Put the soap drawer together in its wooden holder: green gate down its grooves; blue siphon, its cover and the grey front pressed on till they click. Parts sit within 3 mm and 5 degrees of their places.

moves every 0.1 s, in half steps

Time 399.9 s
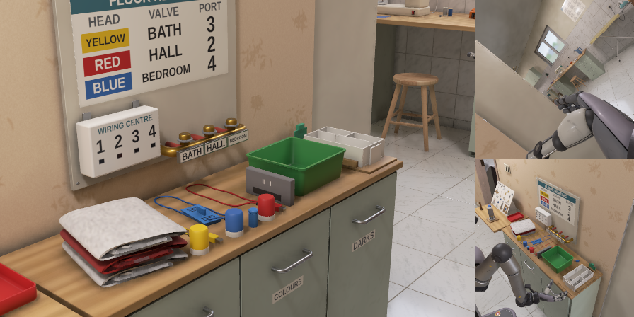C519 R655575680419483555555509583080t513490603i518589604m503590605r489590602e666513617

R498498498
B504503505
B512510519
B524519537
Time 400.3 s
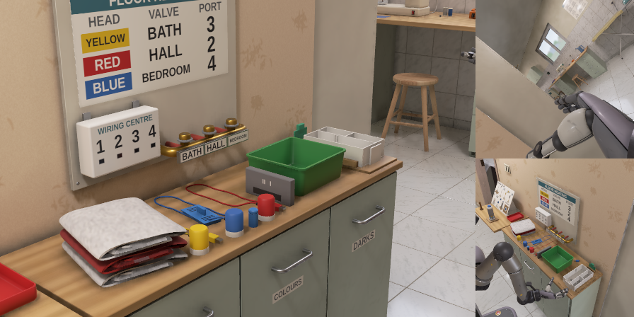C519 R648575681417482552552509585080t513490603i518589604m503590605r489590602e662513619

B534527552
B540533562
B541534565
B538532561
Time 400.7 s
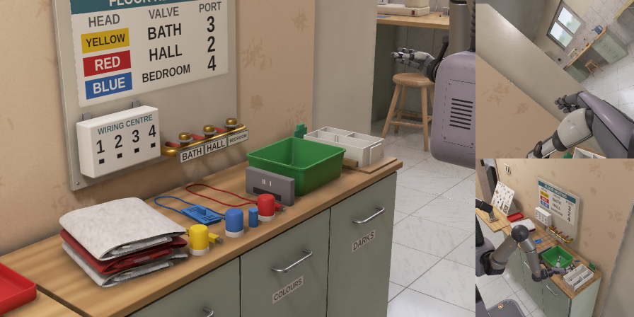C519 R599575685409483537536509593080t513490603i518589604m503590605r489590602e629513625

B532526550
B522518535
B510508516
hold
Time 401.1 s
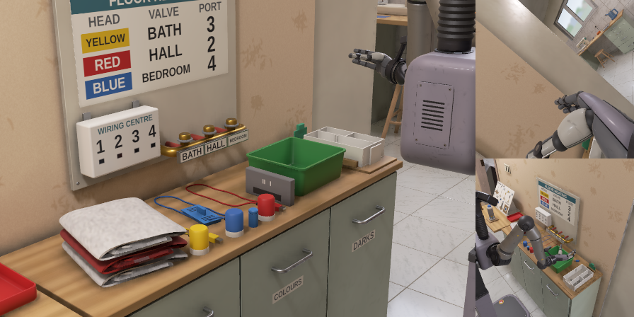C519 R577575684406483529528509596080t513490603i518589604m503590605r489590602e607513627

hold
hold
hold
hold
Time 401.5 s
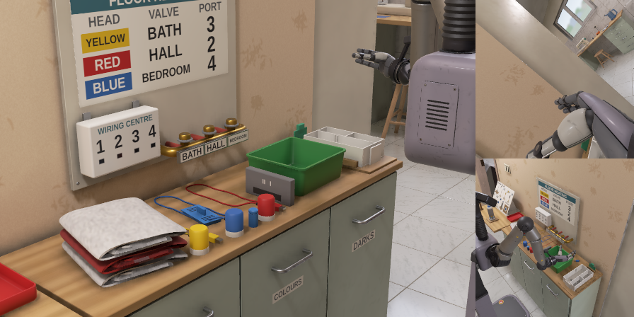C519 R579575684406483529528509596080t513490603i518589604m503590605r489590602e608513627

hold
hold
hold
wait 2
Rr500499500
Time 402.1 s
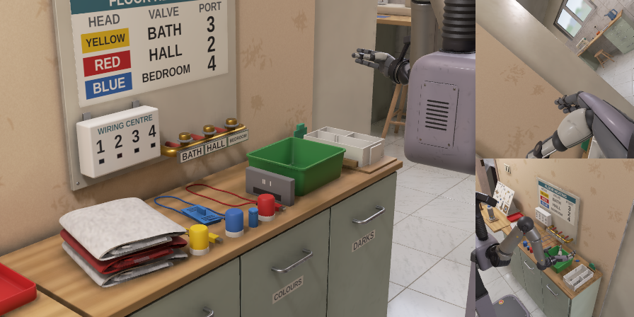C519 R579575684406483529528509596080t513490603i518589604m503590605r489590602e608513627

Ri501500500m501500500r500485501
Ri502500500r501459492
Rm502500500r502448467
Rr502464457
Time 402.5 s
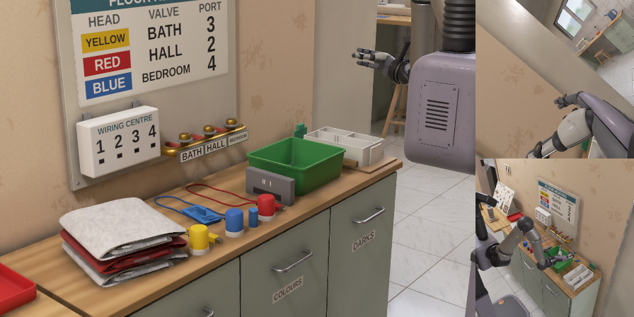C519 R579575684406483529528509596080t513490603i520589604m505590605r491539582e608513627

Rr502486467
hold
Rr500499494
Rt500503501i500495501m500497500r500500496
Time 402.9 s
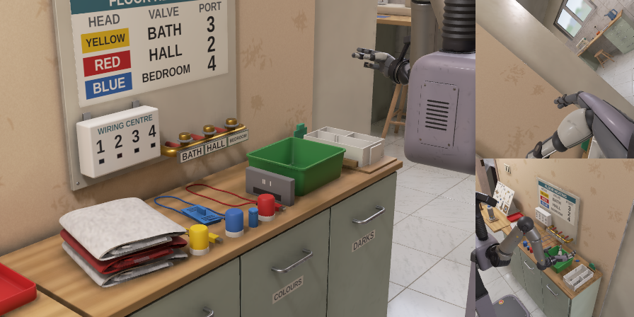C519 R579575684406483529528509596080t513489603i520589604m505590605r492533558e608513627

R498498500503498496500t500511501i500486501m500488500
R498500500503498490500t500511501i500486501m500488500
R495502503507496481500t500512500i500489500m500488500
R495506507510494473500t500511500i500489500m500488500
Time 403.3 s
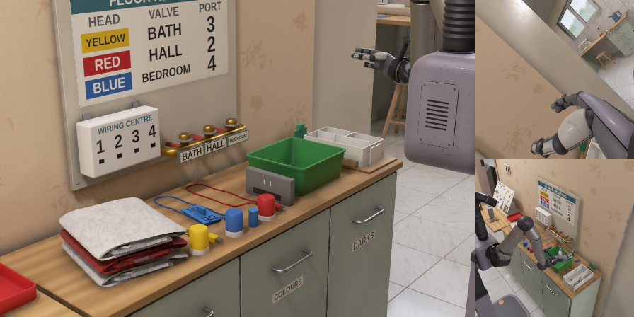C519 R578575684405488527527505596058t513503605i520572606m505575605r492534556e607513626

R490510515511492465500t500512500i500489500m500488500
R487516520514490460500t500513500i500489500m500488500
R482522526515490454500t500511500i500495500m500489500
R480524527517488454500t500505500i500495500m500495500
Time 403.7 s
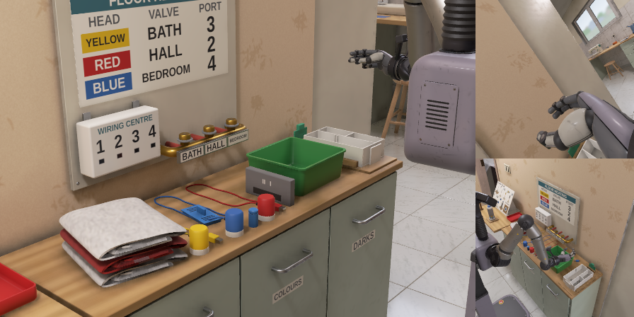C519 R576579687403507522521492597031t513517605i520561606m505560605r492534556e601514625

R477528531517488454500t500503500m500497500
R475530531515488454500t500502499i500497499m500498499
R475532533515490454500t501512497i500493498m500493498r500500498e446530498
R472532534515490452500t500503500i500498500m500499500r500500499
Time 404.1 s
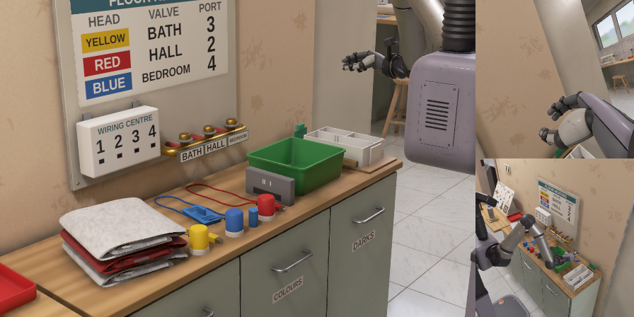C519 R573585693406530517511480597018t513524603i520555604m505556604r492534555e594518625

R472534534517490452500t500508498i500497499m500497499r500500499
R470536536517488454500t499496501i500504501m500503501r500500501
R472536536517488454500
R470536536517488454500
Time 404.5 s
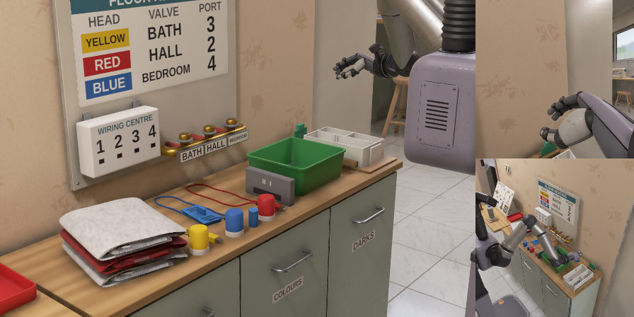C519 R569591699416552515498469595023t512522604i520558605m505558605r492534555e586523625

R470536536517490454500t500497501
R468538536517490454500
R468538536517490452500
R468538536517490452500
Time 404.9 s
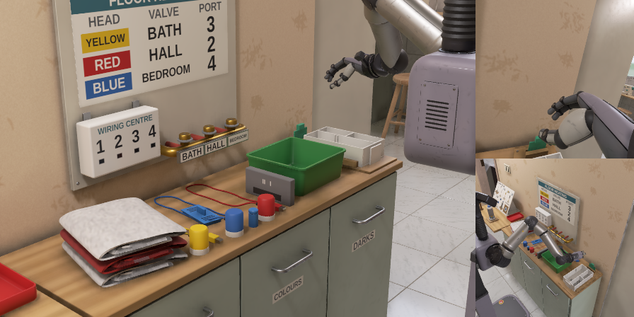C519 R564598705431570516484463592025t512520605i520558605m505558605r492534555e580529625

R468538536517490452500
R468540536515490454500e462550498
R468540536517488454500
R468540536517488454500
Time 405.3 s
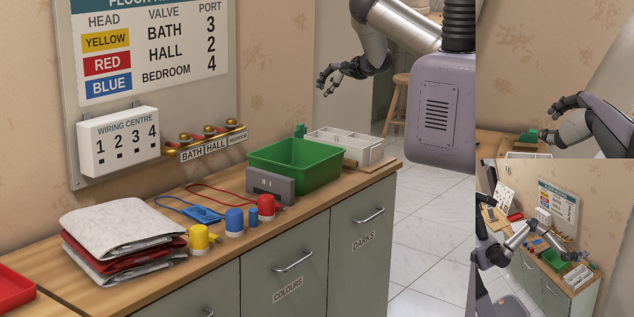C519 R560605711450584519468462587025t512520605i520558605m505558605r492534555e574537625

R467540533517488454500
R469540534517490454500
R469540534517490454500
R469540534517490454500
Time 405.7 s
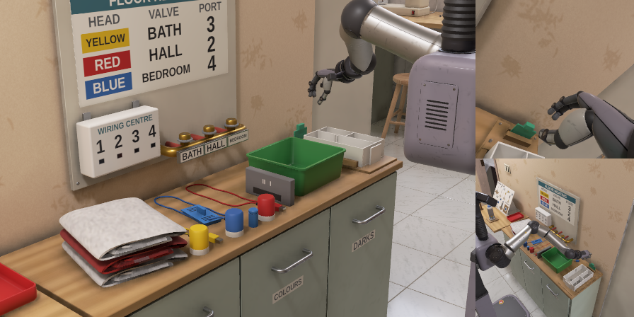C519 R555613717471593525453464581025t512520605i520558605m505558605r492534555e570545625

R469540534517488454500
R469540532517488454500
R469540530517488452500
R469540530517490452500
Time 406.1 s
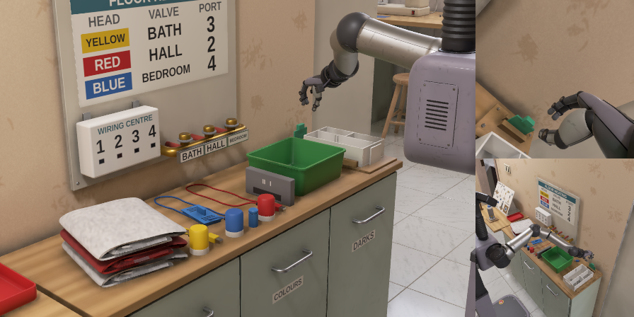C519 R551620723494595532440471574025t512520605i520558605m505558605r492534555e567552626

R471538528517490454500e491556505
R471538528517490454500
R474536524517488454500
R476534523517488454500
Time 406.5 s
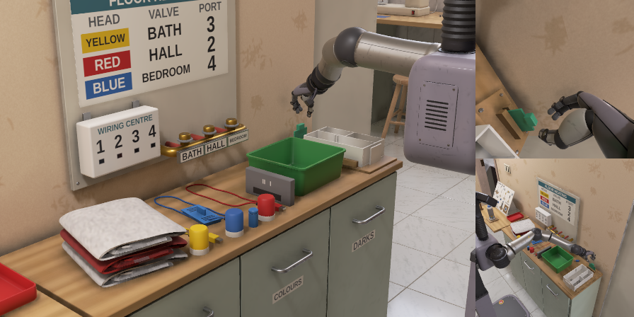C519 R548626728516590540429482568025t512520605i520558605m505558605r492534555e567561627

R481528519517488458500
R483522516516490462500
R487516508513492470500
R491510503510494477500
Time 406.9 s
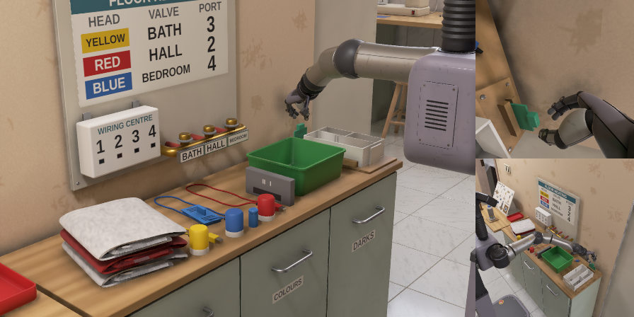C519 R546630731531582548423492563025t512520605i520558605m505558605r492534555e567568629

R494506499
R498502498503498492500
R500500498
hold
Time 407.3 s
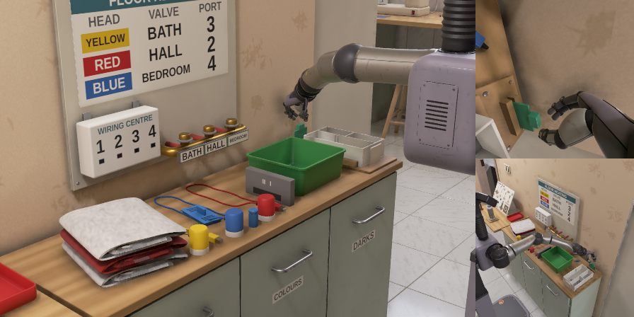C519 R545631731534580550422495562025t512520605i520558605m505558605r492534555e567570628

hold
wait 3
R501494496
hold
R501494496
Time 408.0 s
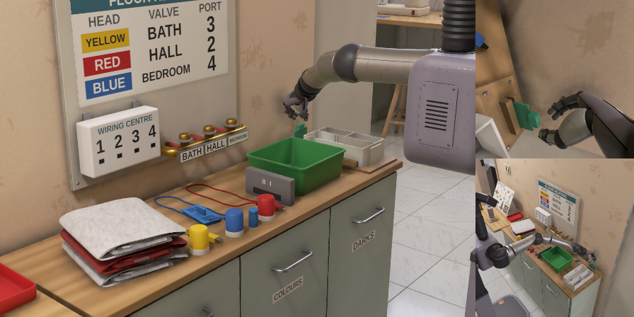C519 R545630731534580550422495562025t512520605i520558605m505558605r492534555e567570628

hold
R501496496
hold
hold
R500508498
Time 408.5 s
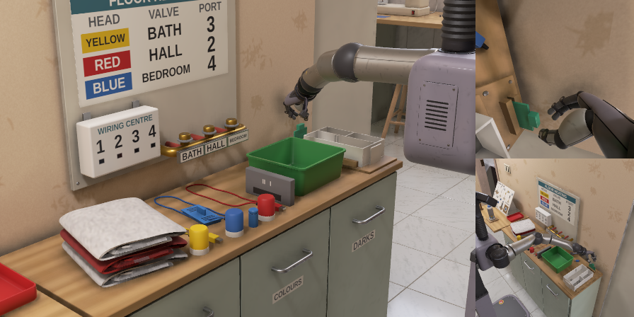C519 R546630731534580550422495562025t512520605i520558605m505558605r492534555e566570628

R500518498
R500530498
R501532496
R501530496
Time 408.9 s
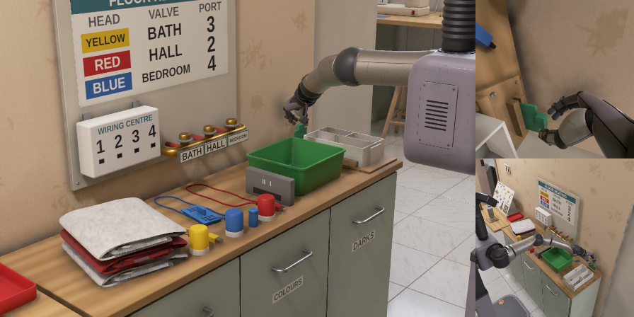C519 R546635731535580550422495562025t512520605i520558605m505558605r492534555e567572629

R499524496
R498514498
hold
hold
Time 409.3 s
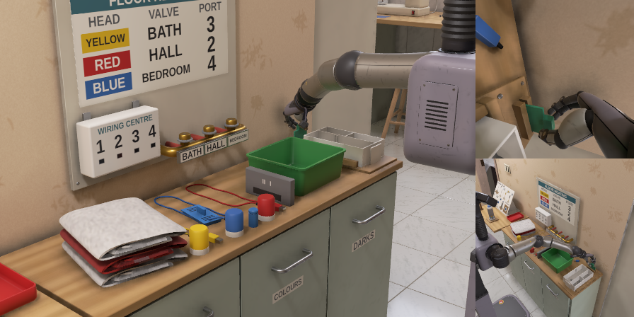C519 R545638731534580550422495562025t512520605i520558605m505558605r492534555e568575629

hold
hold
Rt501511500i498492500m498491500
hold
Ri499491500
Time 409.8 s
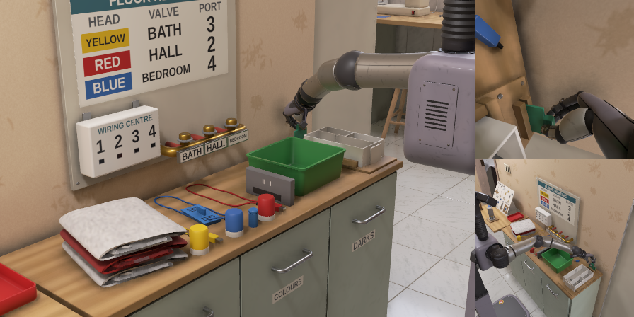C519 R545638731534580550422495562010t513528605i518552606m504551606r492534555e568575629

hold
Rt500504499i500495499m500497499
Rt500506498i499494498m500495499
Rt500509497i499494498m500495499
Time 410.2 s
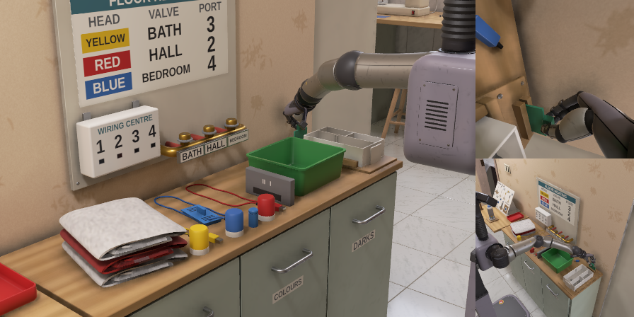C519 R545638731534580550422495562008t513528605i518549606m503549606r492534555e568575629

Rt500511496m500495499
Rt501513495m500495498
Rt501514494m500495497
hold
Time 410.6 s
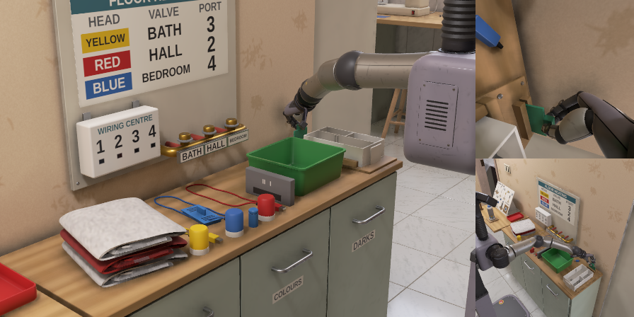C519 R545638731534580550422495562007t513529604i518549606m503549606r492534555e568575629

hold
hold
hold
Re503488505
Re507478509
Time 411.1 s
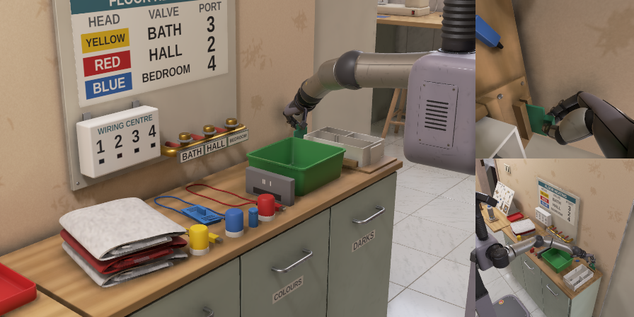C519 R545638731534580550422495562007t513529604i518549606m503549605r492534555e568575629

Re510472516
hold
R501484496
R501468496
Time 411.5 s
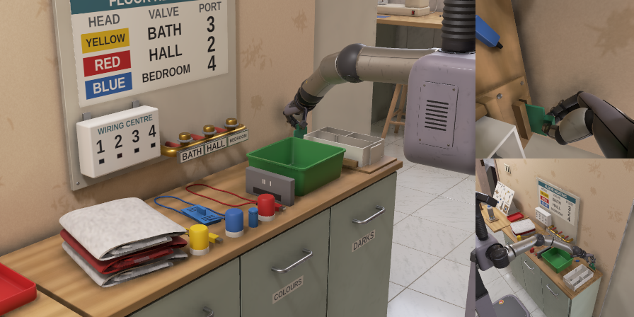C519 R545637731534580550422495562007t513529604i518549606m503549605r492534555e569571631

R503444494e499446496
R505426491e497430491
R515424482e503410490
R527434472e520392499
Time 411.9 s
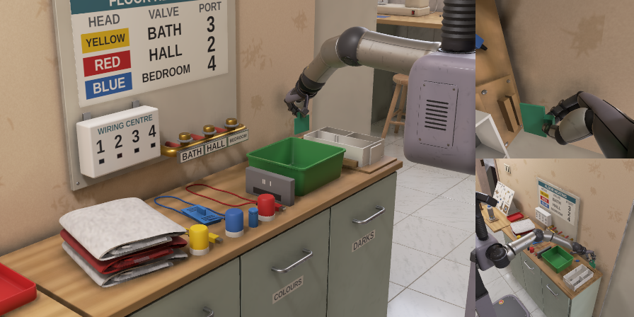C519 R547627730534580550422494562007t513530604i518550606m503549605r492534555e569561630

R536450463500502500500e559370521
R538456453e590366536
R547464432
R554472409
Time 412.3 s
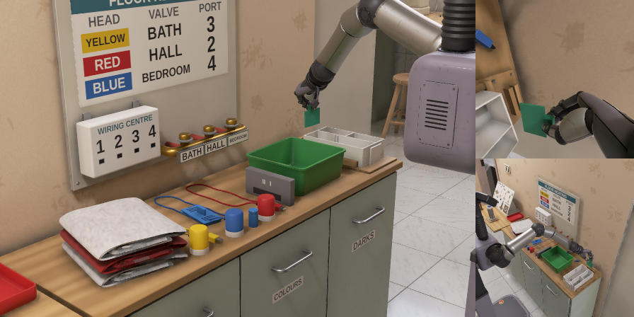C519 R555620723536579549423495564007t513530604i518550606m503549605r492534555e581541635

R558486398
R556498401
R546510422
R537518443
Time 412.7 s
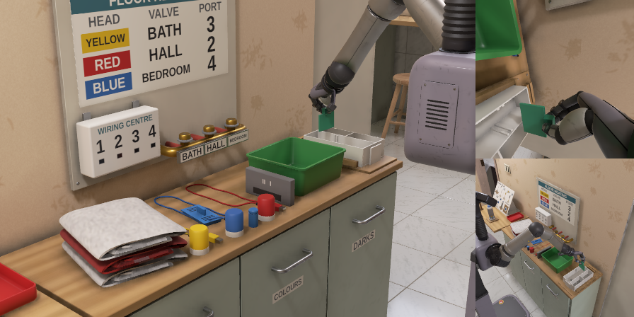C519 R563620709534579550422494563007t513530604i518550606m503549605r492534555e597528638

R524516465
R513510482
hold
hold
hold
